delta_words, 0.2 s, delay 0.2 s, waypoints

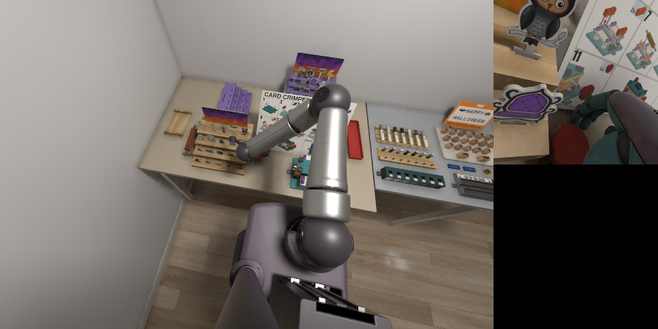R 59 851 454, 0 100 0, 66 0 75, 63, tips 15 8 124, 24 86 126, 7 86 125, -10 40 66, -21 39 60. Base. Camera 880, 0 90 43, 100 0 0

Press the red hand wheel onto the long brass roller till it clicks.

R down 1 tipaway 0 close 10t500506500i500495500m500495500r500500500l500501499 B500499500
